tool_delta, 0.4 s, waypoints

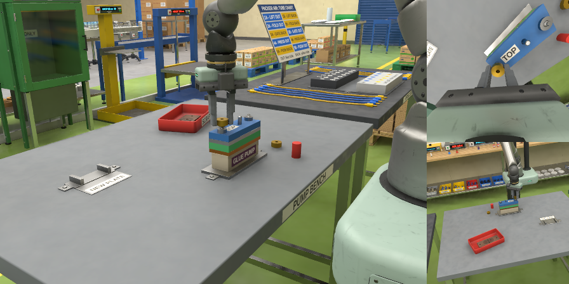R 16 252 900, 0 100 0, 96 0 27, 28. Base. Camera 383, 0 32 95, 100 1 0

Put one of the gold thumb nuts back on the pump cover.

R500500504500500524472 B500500500
